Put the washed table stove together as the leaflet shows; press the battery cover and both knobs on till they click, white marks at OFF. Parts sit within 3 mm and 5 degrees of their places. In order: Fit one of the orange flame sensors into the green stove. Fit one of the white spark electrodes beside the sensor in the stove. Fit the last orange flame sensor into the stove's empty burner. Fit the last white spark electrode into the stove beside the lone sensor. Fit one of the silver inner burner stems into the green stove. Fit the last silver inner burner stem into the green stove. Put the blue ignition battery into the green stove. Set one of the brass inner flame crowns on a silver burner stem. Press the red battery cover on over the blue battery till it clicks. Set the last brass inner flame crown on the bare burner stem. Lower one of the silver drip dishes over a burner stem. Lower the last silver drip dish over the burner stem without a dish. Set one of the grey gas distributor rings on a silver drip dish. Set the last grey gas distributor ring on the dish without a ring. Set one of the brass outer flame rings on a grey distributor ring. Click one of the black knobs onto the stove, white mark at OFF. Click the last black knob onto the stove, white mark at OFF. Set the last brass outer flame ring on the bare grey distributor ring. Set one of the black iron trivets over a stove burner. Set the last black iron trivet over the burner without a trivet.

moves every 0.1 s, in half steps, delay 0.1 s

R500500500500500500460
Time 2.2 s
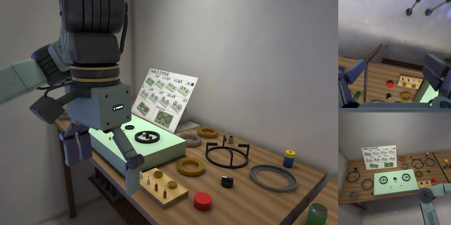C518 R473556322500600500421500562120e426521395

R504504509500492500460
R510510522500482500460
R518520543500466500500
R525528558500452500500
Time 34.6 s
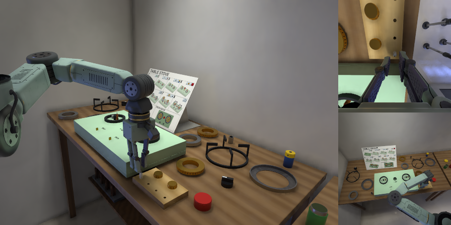C518 R477599401499600500423500436020e395530438

R500524500
R500518500
R500510500
R500504500
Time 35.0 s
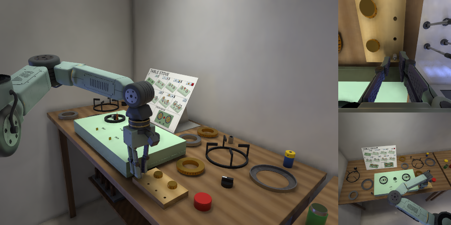C518 R477604401500600500423500436020e396533438

hold
hold
R500500500500500498487
hold
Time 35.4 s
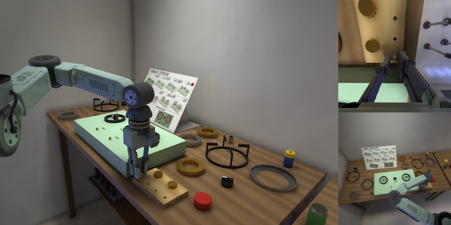C518 R478604401500600500423500436020e396533438

hold
hold
hold
hold
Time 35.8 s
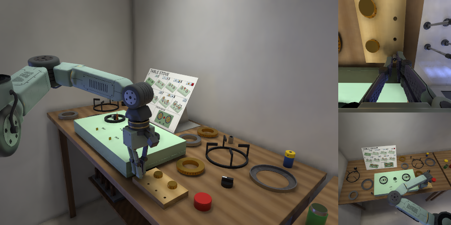C518 R478604401500600500423500436008e395533438

R500496500
R500482500
R500466500
R500446500
R500426500
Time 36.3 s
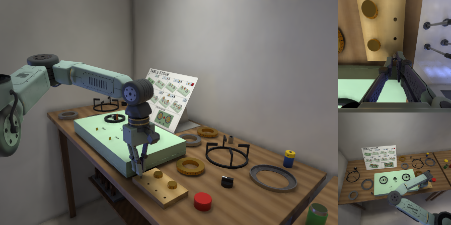C518 R477600401500600500423500436008e395531438

R498406500
R500392500
R500388500
R500386500
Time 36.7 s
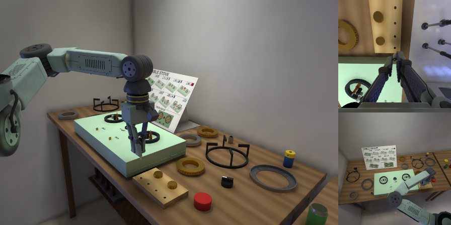C518 R477582401501600500423501436008e393523435

R499390504
R498392513
R494394532
R489402549
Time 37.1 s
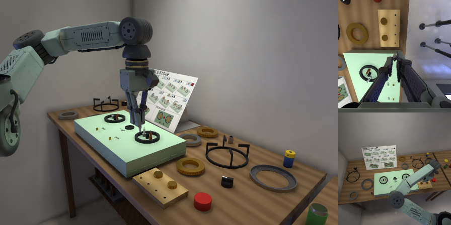C518 R477555403501600500423501436008e392512431

R485424572500500502500
R482444589
R477466604
R476484610
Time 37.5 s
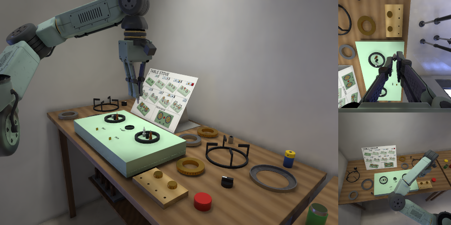C518 R474541416500600500423500436008e390510430

R474498613
R475502615
R474504613e493512503
R474504613502502502500e493490493
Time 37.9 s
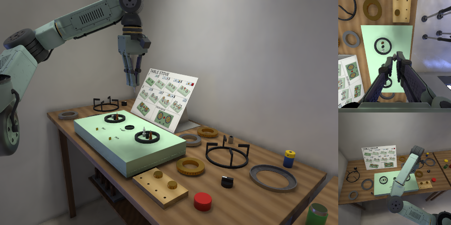C518 R469539439500600499423500436008e386514431

R475504615502504502500e499486492
R475504615502504500500
R477504614502504500500
R475506615502506500500
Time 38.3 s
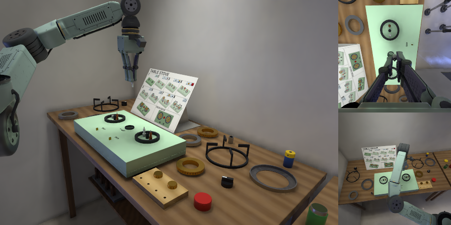C518 R463539465500600499421500438008e388514431

R474504613502506502500
R474506613502506502500
R472506611504506501500
R461506605504506499500
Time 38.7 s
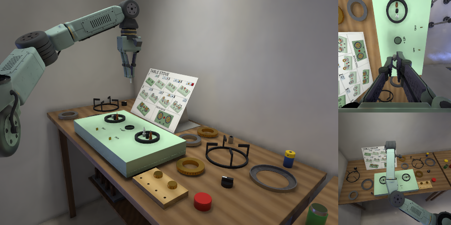C518 R459540485500600498419499441008e395515433

R433504580
R406506554502504502500
R389506537502506502500
R389506527502506502500
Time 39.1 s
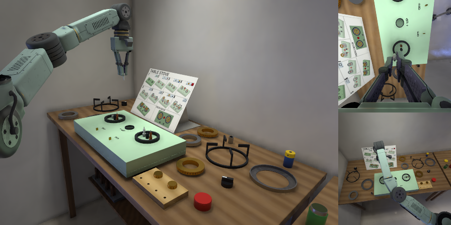C518 R446541502501600499417500444008e399516433

R388506513502506502500
R389506496502506502500
R393504473500506500500
R398502456500506500500
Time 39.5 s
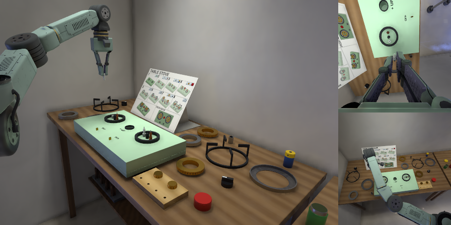C518 R423542505500600500415500448008e383517431

R403504449
R401512447498504500500e398502446
R407528450498506500500e408500442
R412546451498506500500e412512441
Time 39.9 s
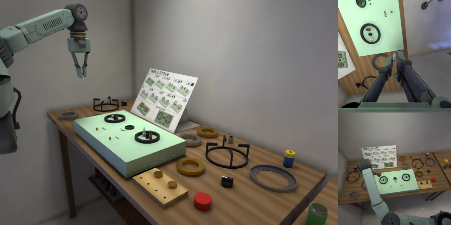C518 R402543495500600501413501451008e360518422

R426566461498506500500
R444584470498506498500e437530457
R462598481498506500500e453524464
R479596488498504500500e467528478
